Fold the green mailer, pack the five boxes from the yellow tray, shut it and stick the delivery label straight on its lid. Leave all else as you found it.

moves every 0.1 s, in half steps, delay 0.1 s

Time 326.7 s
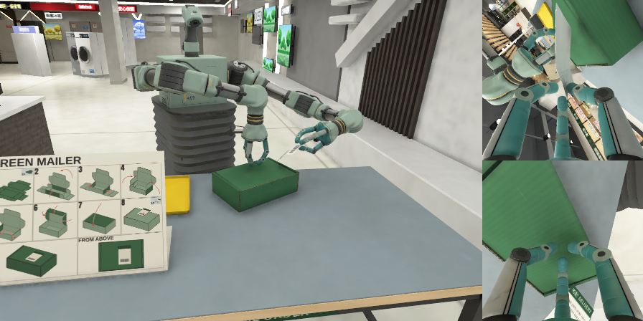C522 R518610515499600500542500591020t500482647i516509647m484509647e451533503 L563588520413529461530595504017t500516646i514492646m486491646e580572605

R517524470 L532466541519498494500t500501500
R507526487 L514480521t500501500
R500512496
R498490498
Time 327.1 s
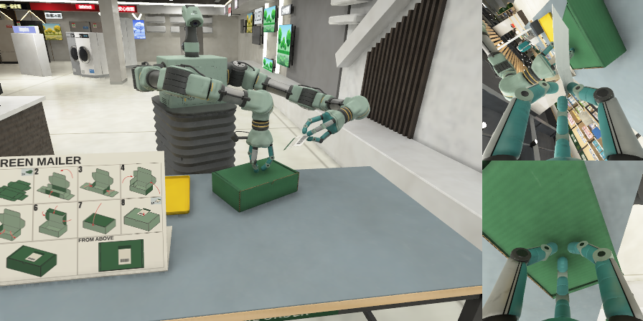C522 R521613511499600501542500591019t500482647i515509646m485509646e453536504 L568584525414535463532594512017t500517646i514492646m486491646e582568608

R503480490
R514474476
R524480463
R533494450 Lt500500501
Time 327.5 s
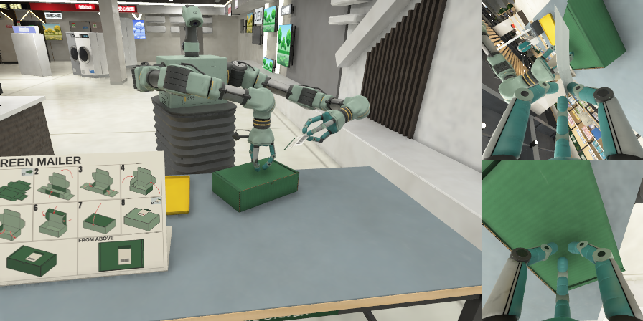C522 R523610507499600500542500591020t500482647i516509647m485509646e455534505 L568585525414535463532594512017t500517646i514492646m486491646e582568608

R530510455
R519524470
R507526489
R500518498 L494496503
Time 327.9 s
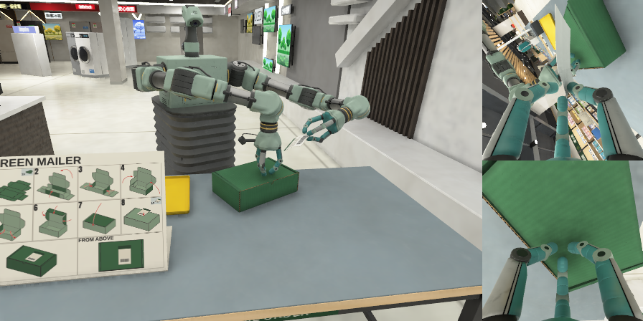C522 R528613501499600501542500591020t500482647i516509647m485509646e459538508 L568585525414535463532594512017t500517647i514492646m486491646e583568608

R496510500
R496510500 Lt500500499
hold
hold
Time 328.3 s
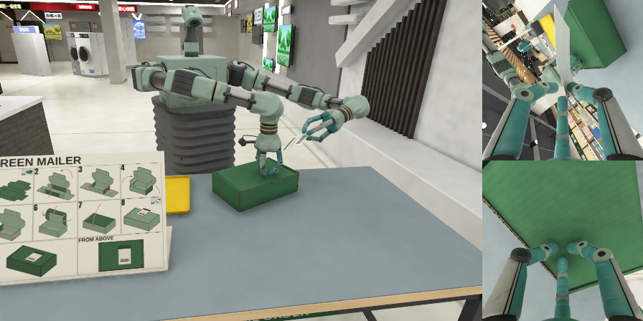C522 R528614501500600500542500591019t500482647i515509646m485509646e459538508 L567584525414535463533594512017t500517647i514492646m486491646e582568608

hold
Lt500501500
R496506500i500501501m500501500 Li497502500m503502500
R492482501 Li496502500m504502500
R486456499 Li496502500m504502500
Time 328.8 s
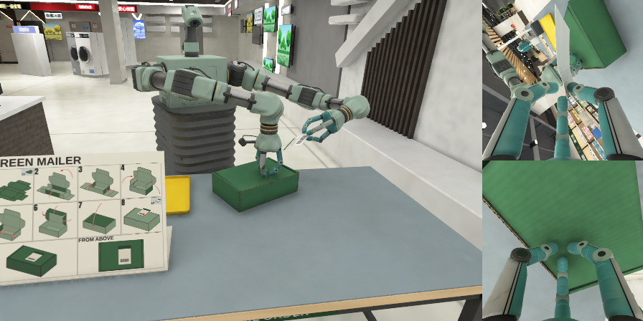C522 R528614501499600500542500591019t500482647i515509646m485509646e459538508 L567584525414535463533594512016t500517646i513493647m487492646e582568608

R474436501 Li496502500m504503500
R456430504 Li496502500m504503500
R433438509m500499500 Li496502500m504503500
R414446509 Li495503500m504502500
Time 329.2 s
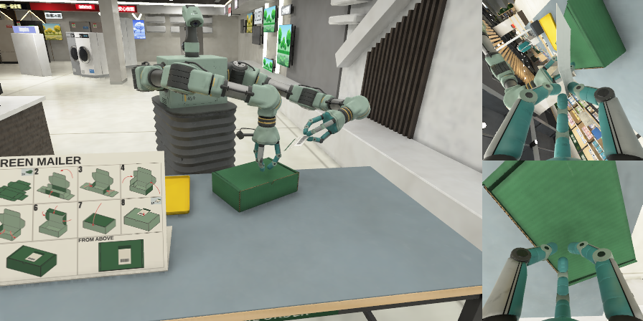C522 R523604501500600500542500591020t500482647i515510647m485509646e452530504 L568584525414535463532594512009t500518646i509495647m491495647e583568608

R404452510i500499499 Li495503500m504502500
R399454510 Lt500496499i495503497m505502497
R397460516 L490498497498500500500t500491496i489506492m511506492
R396464523 L479498494494500501500t500486493i483509486m518509486
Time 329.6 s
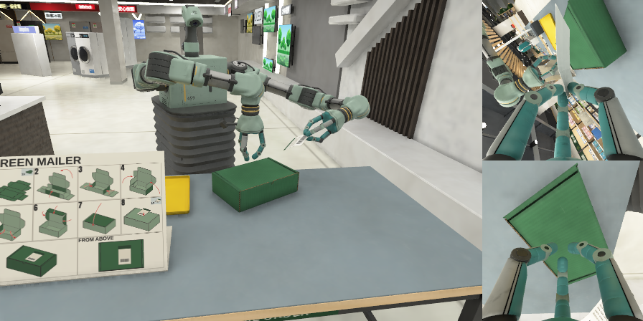C522 R508596503500600500542500591019t500482647i515509646m485509646e436522497 L568584525414535463532594512003t500516646i506498647m494497647e583568608

R394472529 L450502481486502503500t500487493i482509486m518509486
R397474531 L425506469478502504500t500490496i484507490m516507490
R404478528 L404508462473502507500t500491496i484507490m516507490
R420480522 L399508458469502507500t500491495i484507489
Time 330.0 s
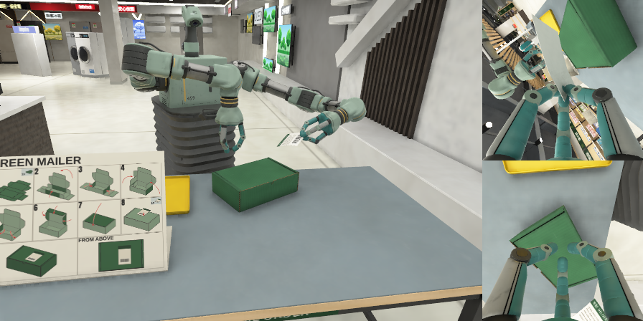C522 R490592507500600500542500591019t500482647i515509646m485509646e420518494 L559585521413530461531595504000t500512644i505500645m494499645e580574608

R447488515 L399512456469502507500t500490495i482508488m518508488
L405520455471502507500t500489494i482508487
L415532458475504507500i481508487m519508487
L428540463479504506500
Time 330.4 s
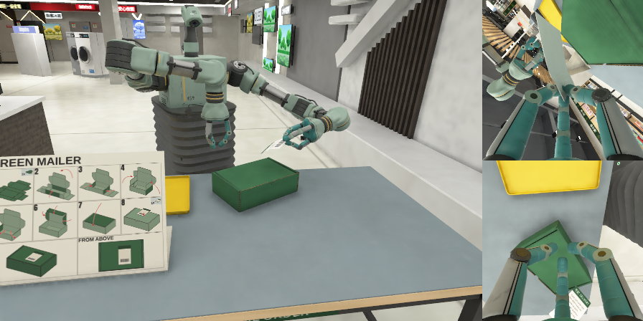C522 R482590510500600500542500591019t500482647i515509646m485509646e415517493 L542588513411519458527595486000t500511644i505500645m495499645e575585605

L436544466482504504500
L445542469486502503500
L462530480
L479514490496500500500
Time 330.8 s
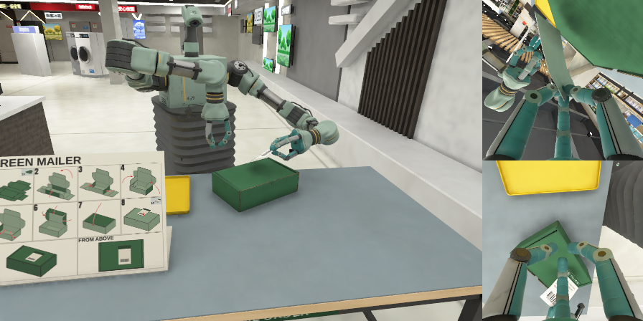C522 R482590510500600500542500591019t500482647i515509646m485509646e415517493 L532595507410512458524594476000t500511644i505500645m495499645e569591600

hold
hold
hold
L498492504490506501500
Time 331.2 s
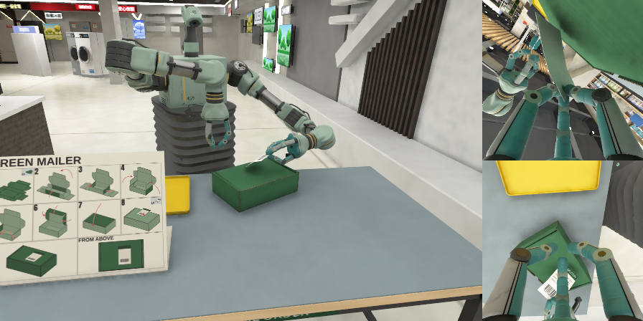C522 R482590510500600500542500591019t500482647i515509646m485509646e415517493 L531597506410512458524594475000t500511644i505500645m495499645e568592600

L497486506480514500500
L495484509474520499500
L493486509472520499500
L495488509472520499500
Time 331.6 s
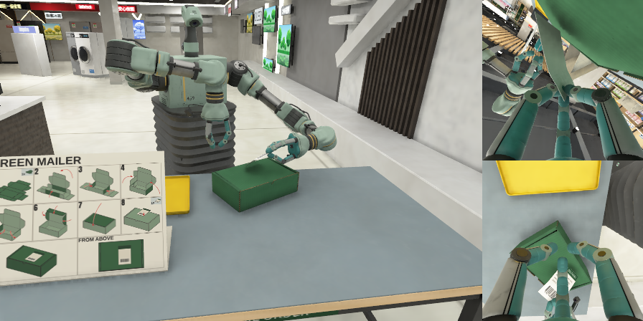C522 R482590510500600500542500591019t500482647i515509646m485509646e415517493 L530595507407508464521591463000t500511644i505500645m495499645e567590596

L495492509472520501500
L495492509470520499500
L493496509472520499500
L495496507480514500500
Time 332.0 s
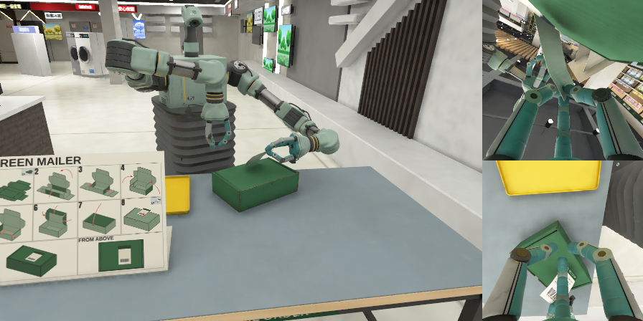C522 R482590510500600500542500591019t500482647i515509646m485509646e415517493 L530594509403502475516583446000t500511644i505500645m495499645e566588591

hold
hold
L496496502
hold
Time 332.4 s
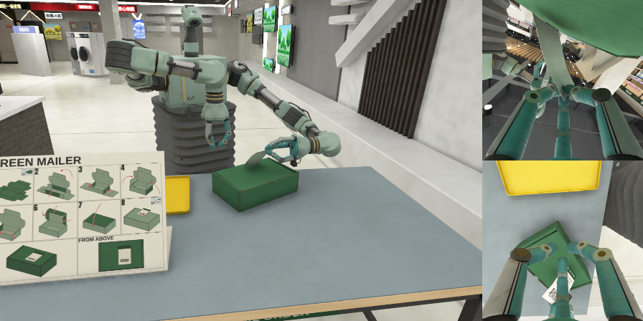C522 R482590510500600500542500591019t500482647i515509646m485509646e415517493 L530594509402501479513579440000t500511644i505500645m495499645e565587589

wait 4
L494498505
hold
L496498502
L498496502
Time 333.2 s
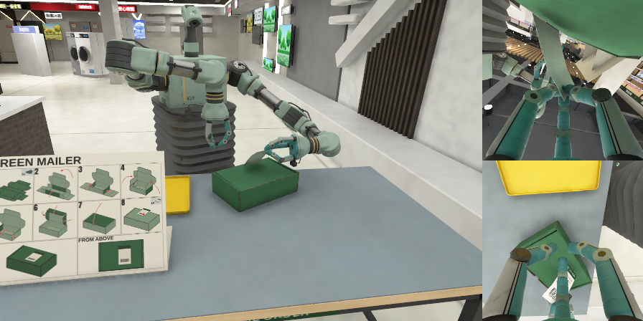C522 R482590510500600500542500591019t500482647i515509646m485509646e415517493 L529594509402501479513579440000t500511644i505500645m495499645e565588589

hold
hold
R525512511 L496504502502498496500
R554528521 L496514502503498494500
R577540528 L500520500506498495500
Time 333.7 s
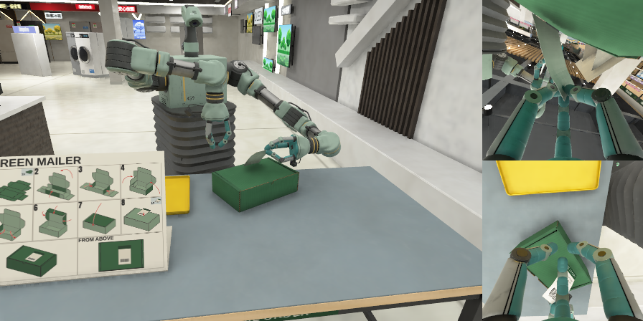C522 R484591510500600500542500591019t500482647i515509646m485509646e419518494 L529595509402502479514579441000t500511644i505500645m495499645e565588589

R585542528 L504522498506498499500
R583544530 L504522496506500501500
R581544530 L501520494504500502500
R579546530 L501520494504500502500
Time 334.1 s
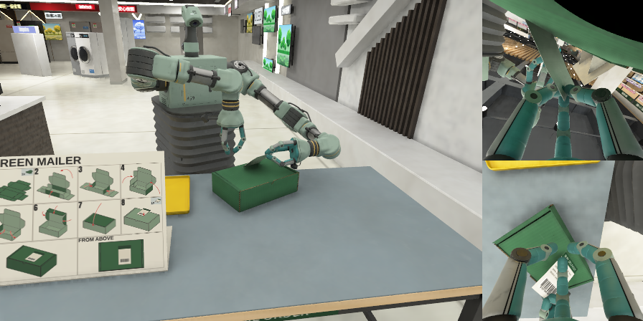C522 R499599515499600500542500591019t500482647i515509646m485509646e435524496 L530599509402503478515581444000t500511644i505500645m495499645e564588587

R577546528 L501518494504500504500
R565544526
R550540519 L498504498
R529534511
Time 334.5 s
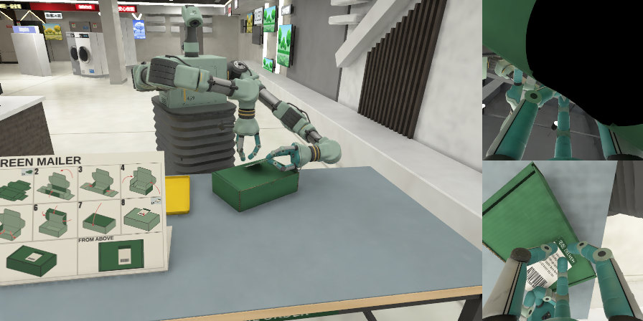C522 R512607520499600500542500591019t500482647i515509646m485509646e447531501 L531602507402502478514583445000t500511644i505500645m495499645e562587584

R513530505
R504526500
R500524498
R500516498
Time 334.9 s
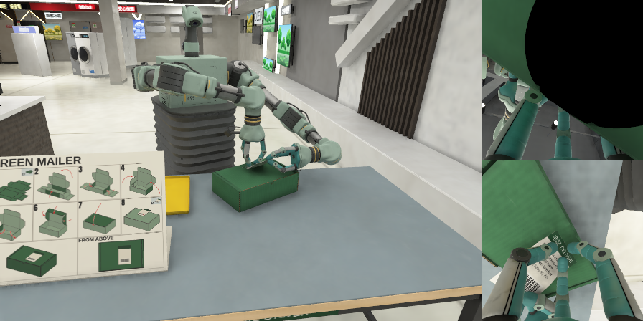C522 R515613520499600500542500591019t500482647i515509646m485509646e450534502 L531603507402502478514583445000t500511644i505500645m495499645e562587584

hold
Rm499500501 L496496502
Ri500501501
Rm499501501
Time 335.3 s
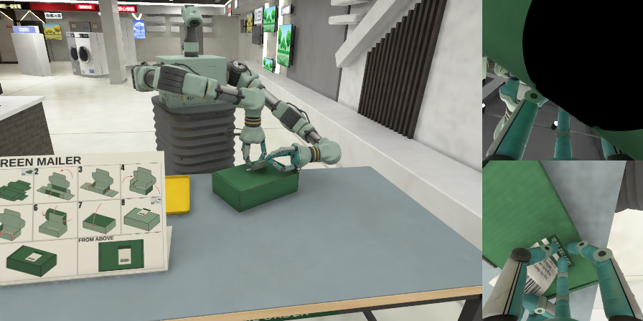C522 R515613520500600500542500591018t500483646i515509646m485509646e450535502 L531602507402502478514583445000t500511644i505500645m495499645e562587584

Rt500499501
Rt500498501m498501501
hold
Ri500501501 L498496500
hold
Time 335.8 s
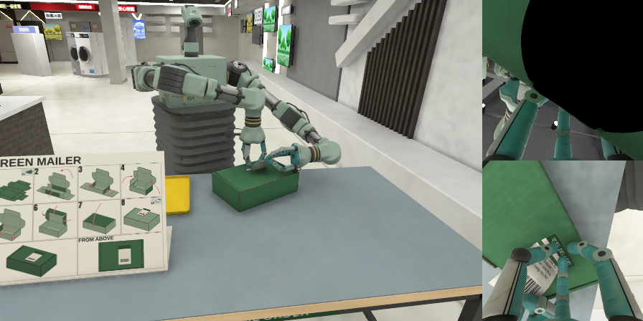C522 R515613520500600500542500591018t500483646i515508646m485509646e450535502 L531602507402502478514583445000t500511644i505500645m495499645e562587584

hold
Rm497501502
Rt500497501
hold
Ri500502502m497502502
R496510500 Lt500494497i490504494m510505494
L498494500t500499500i499500500m501500500
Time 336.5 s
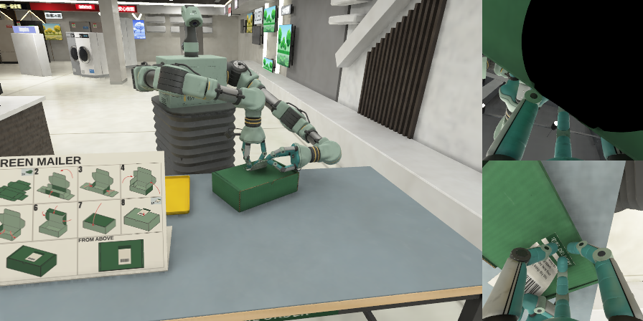C522 R515613520500600500542500591018t500482646i515508646m485508646e450535502 L531602507402502478514583445000t500511644i505500645m495499645e562587584

Rm496503502 Lt500502500i501499500m499499500
L498494500t500503500i502499500m498499500
Ri501503501 L498494500t500504499i503498499m497498499
Lt500506500i507495500m492495500
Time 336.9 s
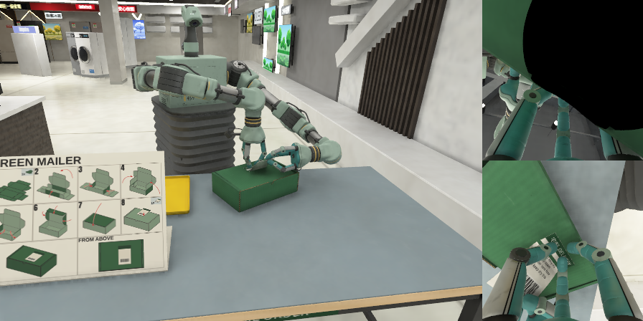C522 R515613520500600500542500591019t500482647i515508647m485508647e450535502 L531602507402502478514583445004t500514645i508499646m493498646e562587584

L500494502t500507501i508494501m492494501
Rt500499501i501503501 Lt500507502i506494501
Rm496503501 Lt500506502m497497501
Ri501504501 Lt500505502
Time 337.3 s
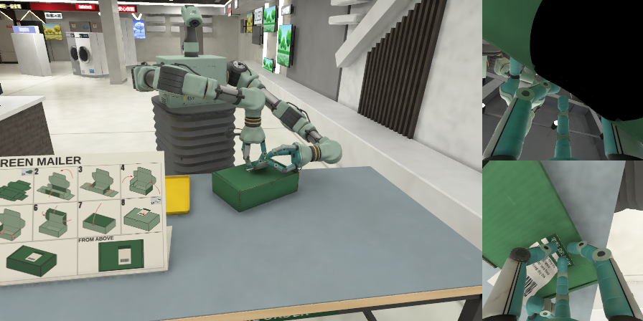C522 R515613520500600500542500591019t500482647i515508647m485508647e450535502 L532601507402502478514583445021t500522646i515493646m485492646e562586584

Li501499500m499499500
hold
Rm497502502
Lt500501500
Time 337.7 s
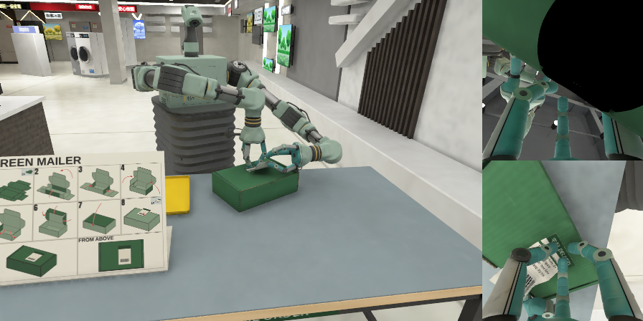C522 R515613520500600500542500591020t500483647i515509646m484510646e450534502 L532601507402502478514583445025t500525647i516491646m484491646e562586584

Lt500499500
Ri501503502
hold
Lt500499500
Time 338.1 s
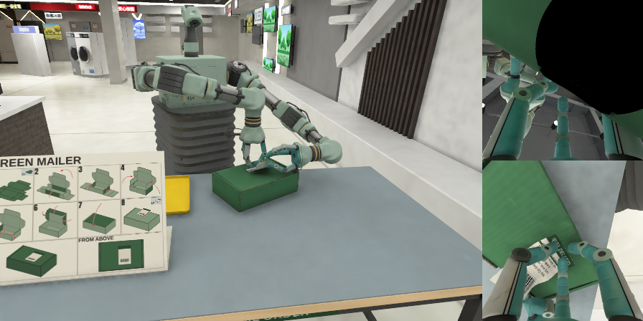C522 R515613520500600500542500591020t500482647i515509646m484509646e450534502 L532602507402502478514583445024t500524647i516491646m484491646e562586584

Rt500498501
hold
R498512502504500502500m498502502
R498514500509500505500 Lt500499500
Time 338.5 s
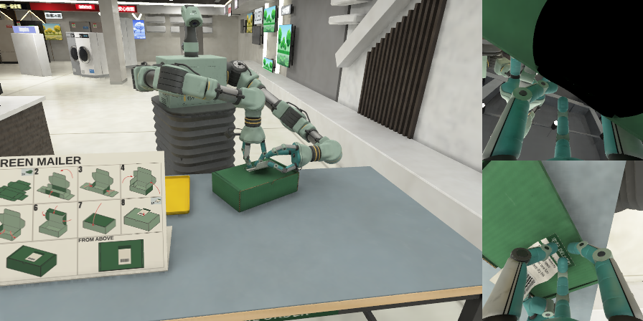C522 R515613520500600500542500591020t500482647i515509647m484509647e450535502 L532602507402502478514583445024t500523647i516491646m484491646e562586584

R498516500511500507500
L500498500
R496518502t500497501m497501502 L504496496
L509496493
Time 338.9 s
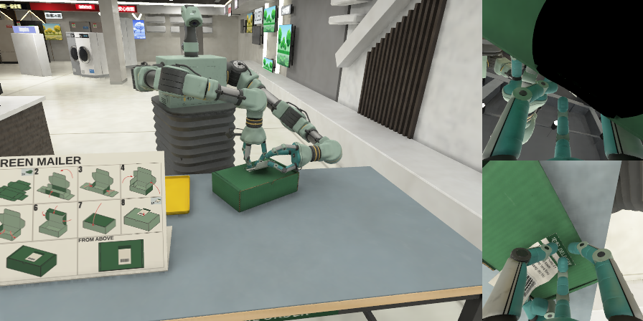C522 R515613520497600504543497590020t500482647i515510648m485509647e451535502 L532602507402502478514583445023t500522647i516491646m484491646e562586583

Ri501501500 L511496491
L515494488500498498500t500499499
Rt500498501 L517490488500494498500
R492518505504500504500i501500500 L519490490500492496500t500497498
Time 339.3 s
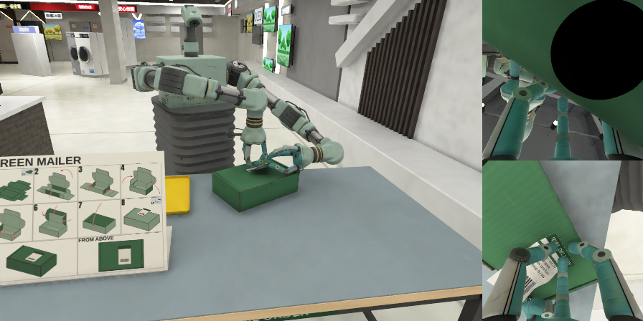C522 R516613519498600504542497591020t500482646i516510647m484508647e451535502 L534602505402502478514583446025t500525648i516491646m484491646e561583579

R492518505 L518492494500492496500t500497499
Rm497503502 L514494495500492496500t500496500
Ri500499499 L514494495500492498500
Ri499499499 L510496497500494498500
